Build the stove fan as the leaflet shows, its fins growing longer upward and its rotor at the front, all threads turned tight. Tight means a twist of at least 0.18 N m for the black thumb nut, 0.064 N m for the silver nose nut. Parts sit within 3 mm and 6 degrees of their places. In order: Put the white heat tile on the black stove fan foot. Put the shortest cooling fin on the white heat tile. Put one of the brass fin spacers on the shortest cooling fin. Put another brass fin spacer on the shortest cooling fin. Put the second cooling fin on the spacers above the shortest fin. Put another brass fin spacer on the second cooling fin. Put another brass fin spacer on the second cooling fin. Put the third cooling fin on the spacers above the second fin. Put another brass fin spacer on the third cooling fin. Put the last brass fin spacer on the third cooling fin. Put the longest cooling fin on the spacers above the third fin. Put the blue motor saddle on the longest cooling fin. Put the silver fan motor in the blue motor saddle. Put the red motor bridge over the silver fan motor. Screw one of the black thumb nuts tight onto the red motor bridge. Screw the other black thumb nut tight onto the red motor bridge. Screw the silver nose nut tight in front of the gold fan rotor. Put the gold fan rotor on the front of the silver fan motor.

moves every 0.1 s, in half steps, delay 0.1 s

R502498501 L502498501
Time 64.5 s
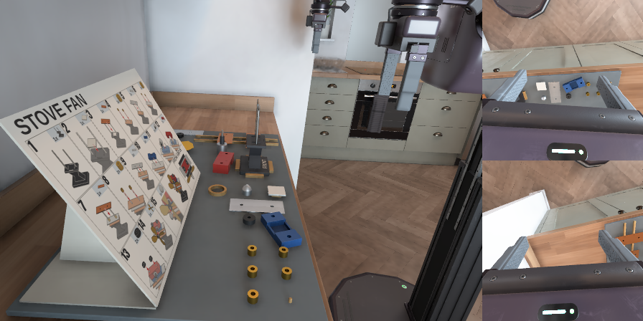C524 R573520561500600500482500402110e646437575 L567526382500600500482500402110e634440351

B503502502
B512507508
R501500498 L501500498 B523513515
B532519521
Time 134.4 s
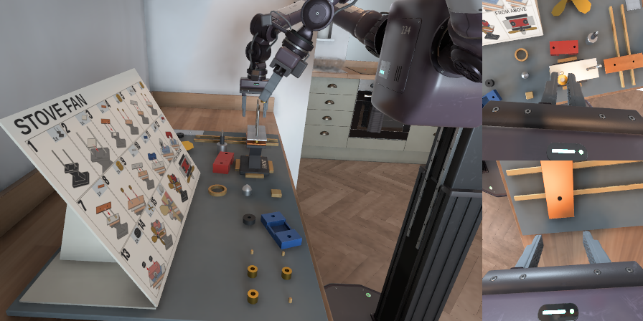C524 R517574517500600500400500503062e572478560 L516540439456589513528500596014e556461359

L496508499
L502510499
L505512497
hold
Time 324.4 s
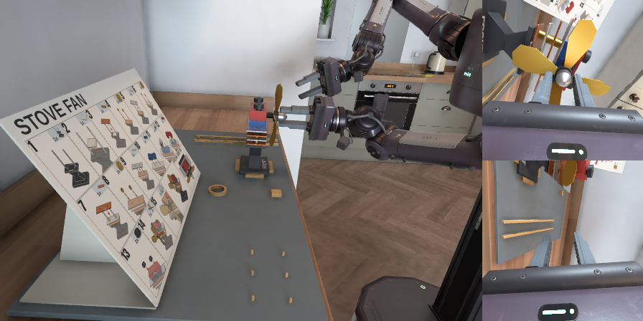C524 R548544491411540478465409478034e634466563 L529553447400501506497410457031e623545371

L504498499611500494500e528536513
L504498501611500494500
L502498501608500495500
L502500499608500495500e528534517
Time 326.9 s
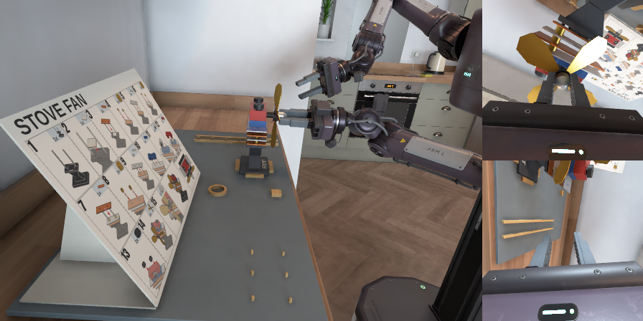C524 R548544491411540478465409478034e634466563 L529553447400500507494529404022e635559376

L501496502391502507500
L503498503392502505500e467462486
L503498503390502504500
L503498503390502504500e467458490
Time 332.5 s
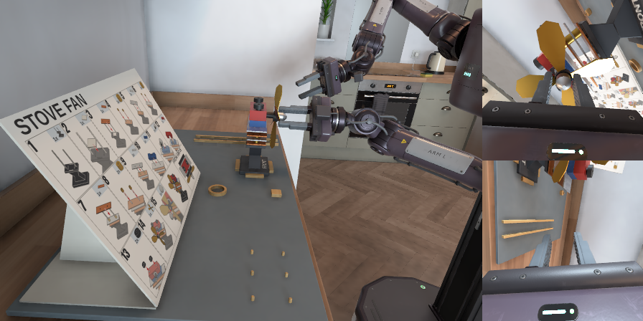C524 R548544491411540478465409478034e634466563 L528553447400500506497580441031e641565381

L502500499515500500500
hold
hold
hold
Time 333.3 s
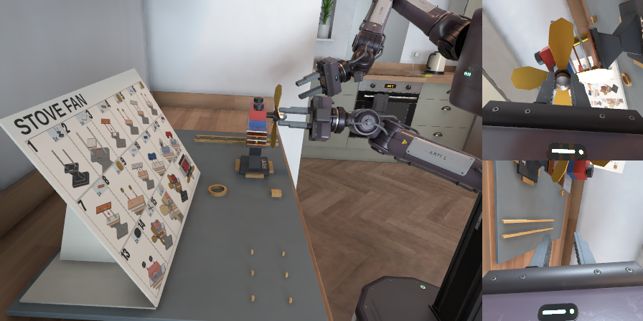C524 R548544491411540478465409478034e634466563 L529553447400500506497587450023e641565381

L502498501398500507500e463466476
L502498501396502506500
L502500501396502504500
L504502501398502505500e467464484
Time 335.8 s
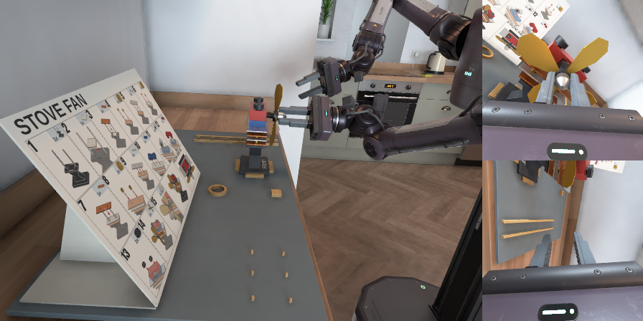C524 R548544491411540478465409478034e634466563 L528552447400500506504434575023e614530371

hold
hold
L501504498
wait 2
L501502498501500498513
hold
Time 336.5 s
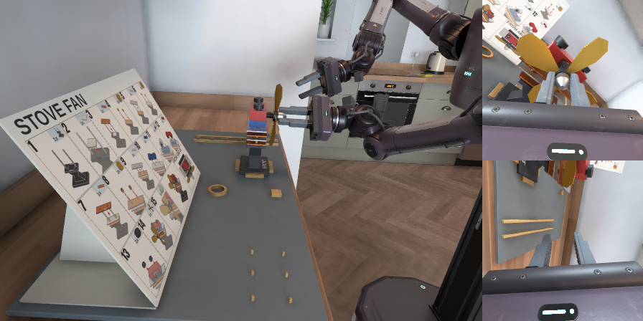C524 R548544491411540478465409478034e634465563 L528552447400500506505434575023e614529371

hold
hold
hold
hold
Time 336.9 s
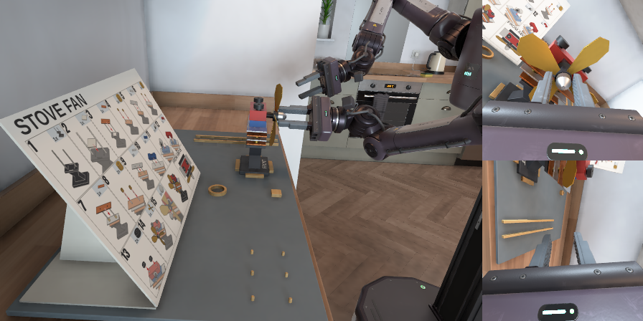C524 R548544491411540478465409478034e634465563 L528553446400500506504434575036e614529370

L512498502
L523498499
L543498494
L566496489
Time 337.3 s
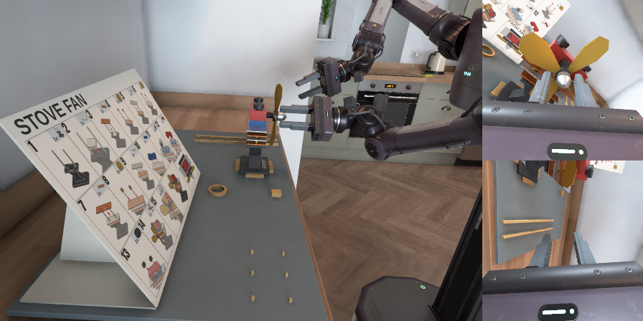C524 R548544491411540478465409478034e634465563 L530553446400501506504434575036e614530370

L572494484e513518491
L561494485e522532490
L541494489e519528491
hold
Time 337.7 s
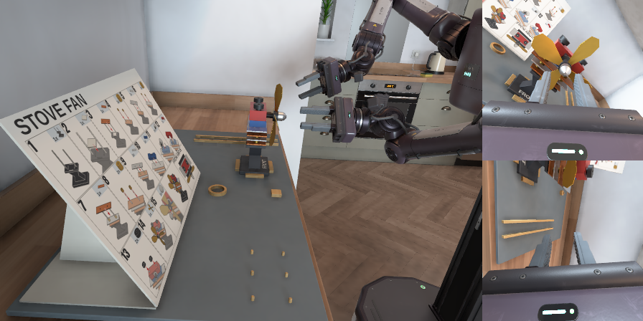C524 R548544491411540478465409478034e634466563 L544552444400501506504434575036e618533367

hold
hold
L502498499
L502498501510500501500e506510500
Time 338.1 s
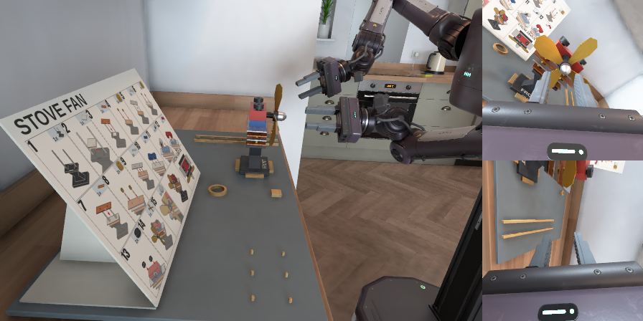C524 R548544491411540478465409478034e634466563 L545552443400501506504434575036e619535367

L499498502529500500500e520530498
L493500504555500498500e539552497
L486502506581500495500e544558501
L482502505598500494500
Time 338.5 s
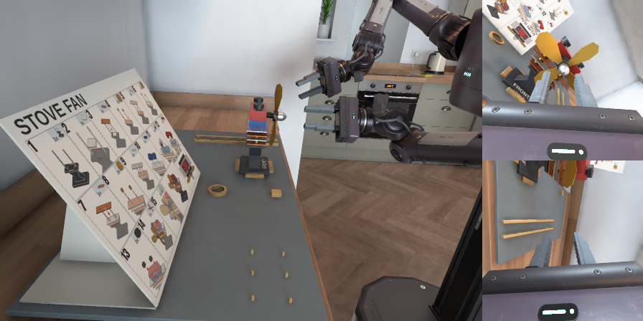C524 R548544491411540478465409478034e634466563 L544552444400500506503418558036e623541366

L481500507604500496500
L481500509607500497500
L481502509608500495500e514524515
L479502506600502495500e511520514
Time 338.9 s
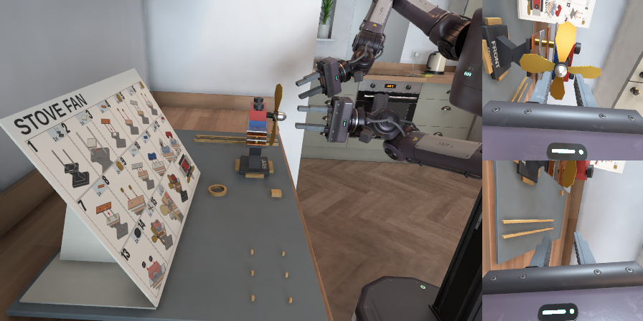C524 R548544491411540478465409478034e634466563 L539552445400500506499401483036e629550369

L479500506589502496500e510520516
L475500505568500496500
L472498504536500498500
L474498503515500500500
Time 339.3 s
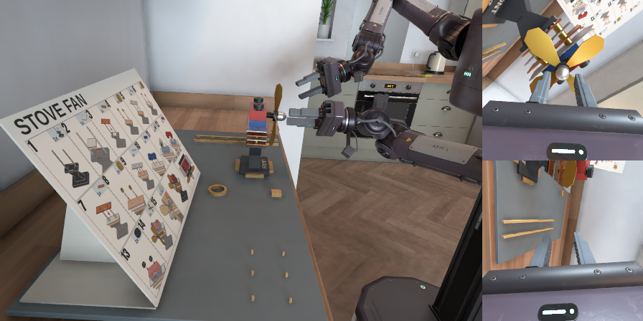C524 R548544491411540478465409478034e634466563 L534553447400500506495433426036e632554372

L484498499
L494498498500502500477
hold
L502498499500500500500
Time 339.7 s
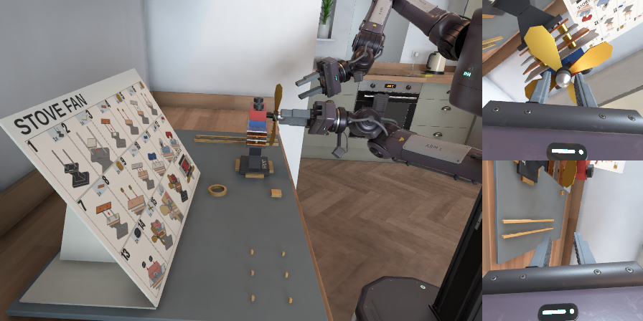C524 R548544491411540478465409478034e634466563 L529553447400500507495438422036e631555373

hold
L502498501
hold
hold
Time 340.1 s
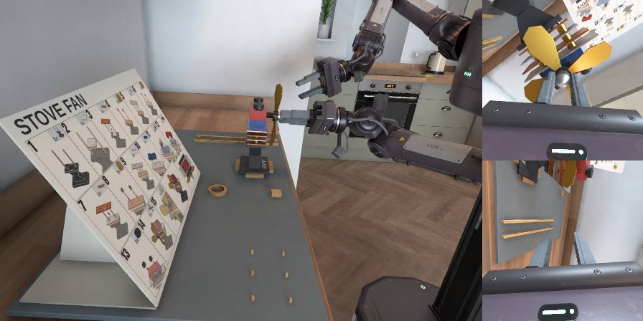C524 R548544491411540478465409478034e634466563 L529553447400500507495438422023e631555373

hold
L502502501
L502504501494500500500
L502506501468500501500
L502504501439500502500
L502504501426500503500e476472489
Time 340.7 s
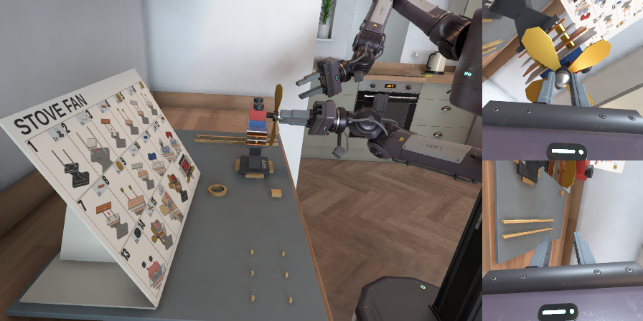C524 R548544491411540478465409478034e634466563 L529553447400499506496430428023e630554374

L502504501424500502500
L502504499422500502500
L502506499426502503500
L502506501454502501500
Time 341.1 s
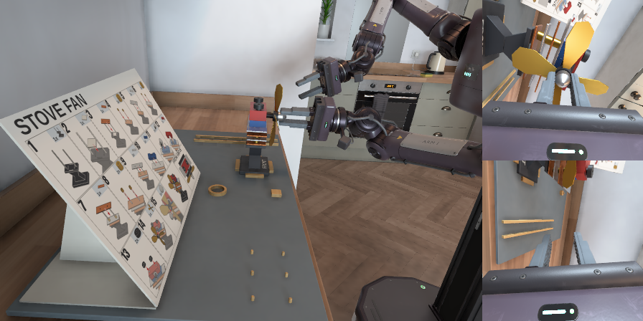C524 R548544491411540478465409478034e634466563 L529553447400500506499403477023e625548372

L501506498482500499500
hold
hold
L501508496468500501500e490484497
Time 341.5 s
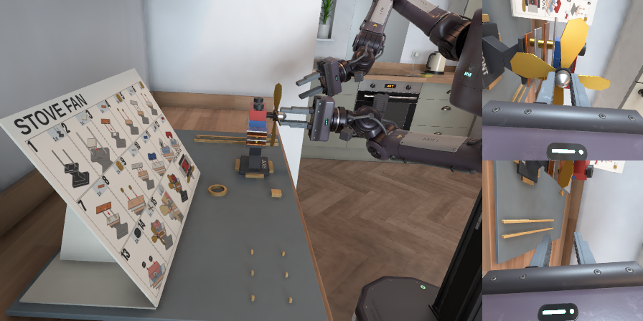C524 R548544491411540478465409478034e634466563 L529553448400500507500400496023e624546371

L501508496439500502500e482474497
L501506496429500501500e482474497
L501506498430498502500
L501508498429500501500
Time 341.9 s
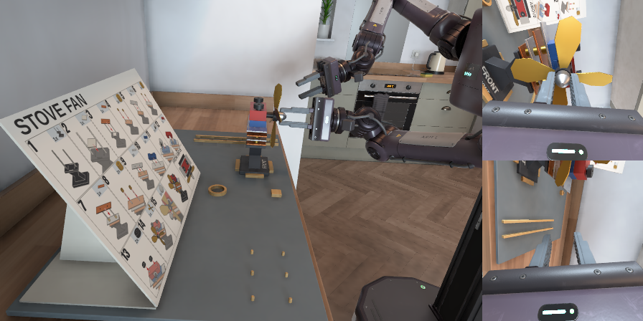C524 R548544491411540478465409478034e634466563 L529553448400499507502405530023e621542371

L501508496433500501500
L501506496458500500500
hold
hold
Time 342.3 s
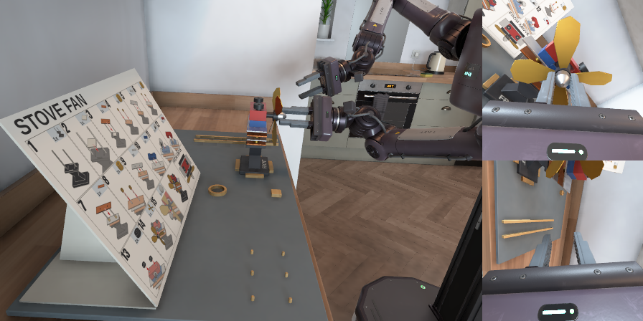C524 R548544491411540478465409478034e634466563 L529553448400500506504426567023e618538371

L502508499496500499500
L502506499481500501500e491488502
L502502499451500502500
L502502501429500501500
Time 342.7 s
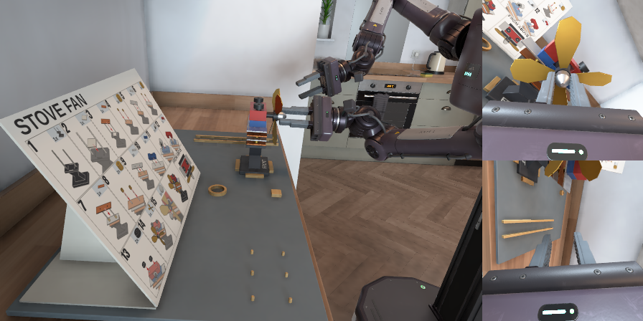C524 R548544491411540478465409478034e634466563 L529553448400500506505430571023e618537371

L502500501422500503500
L502500501422500503500e480462504
L502500501420500503500
L502500501435500501500
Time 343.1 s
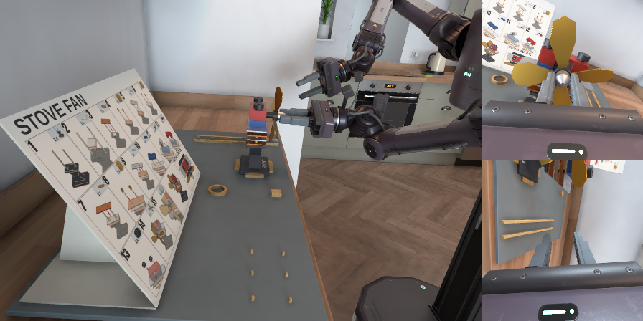C524 R548544491411540478465409478034e634466563 L529553447400500505505478597023e613530372

L502500501466502500500
hold
hold
hold
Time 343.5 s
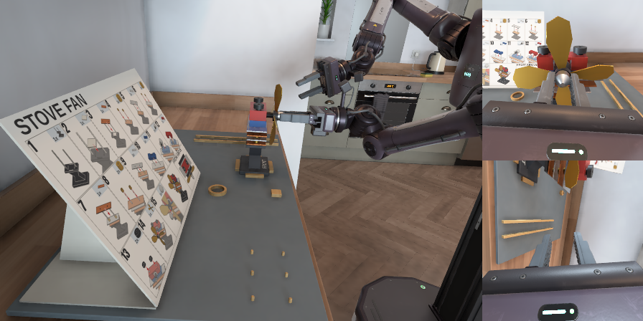C524 R548544491411540478465409478034e634466563 L529553447400500506506507600023e612526372

L501502502487500500500
L501502504479500502500
L499500504485500502500
L499500502494502500500
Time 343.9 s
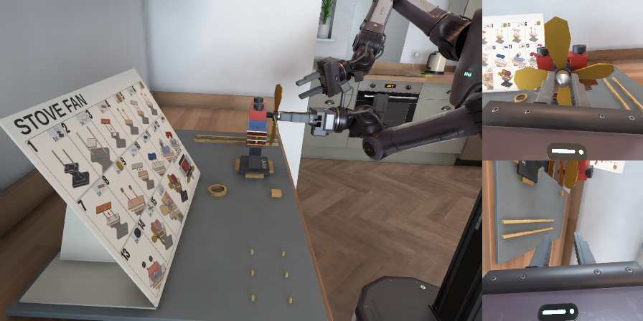C524 R548544490411540478465409478034e634466563 L529553447400499505505515599023e611525373

hold
hold
L499500502499498498500
hold
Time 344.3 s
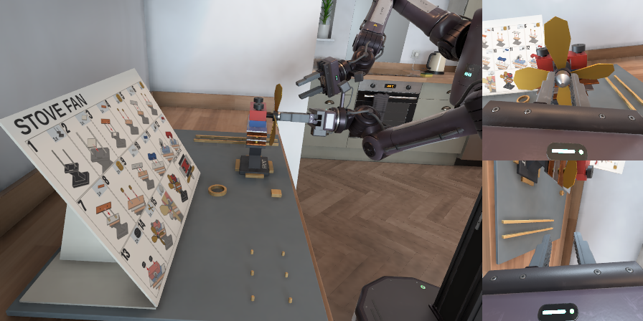C524 R548544490411540478465409478034e634466563 L529553447400499505505518598023e611525373

L499500502500498500500
hold
hold
L499500502500500500513
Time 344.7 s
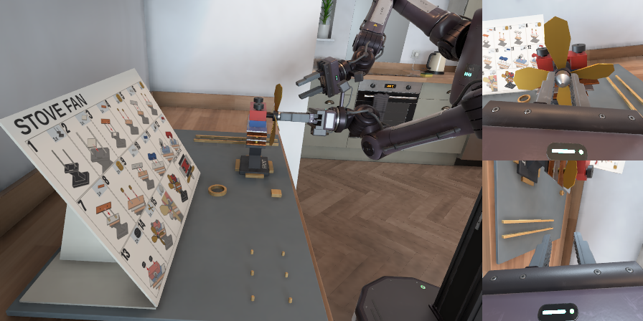C524 R548544491411540478465409478034e634466563 L529553448400500503503518598023e610525374

hold
hold
hold
hold
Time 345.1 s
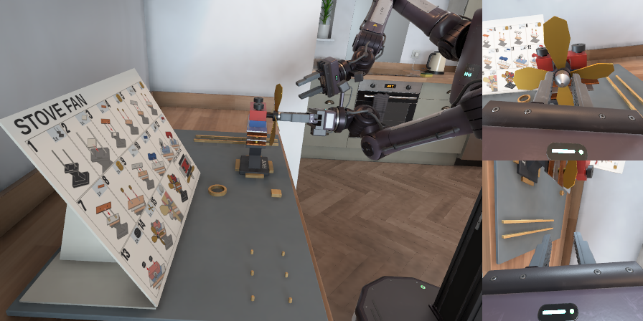C524 R548544491411540478465409478034e634466563 L529553448400500503503518598035e610525375

hold
L507496498
L513498498
L520498498
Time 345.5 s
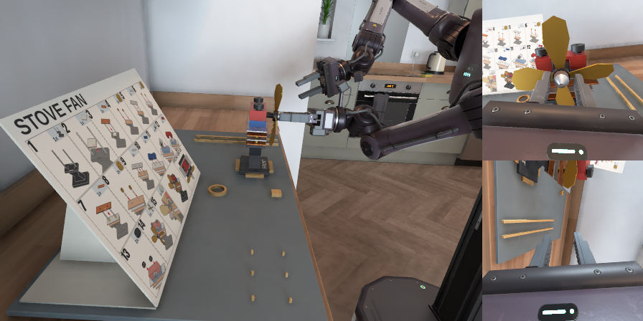C524 R548544491411540478465409478034e634466563 L529553448400500503503518598036e610525375

L535498496
L548496494
L557496492500500500500e508514494
L559496491e535562479
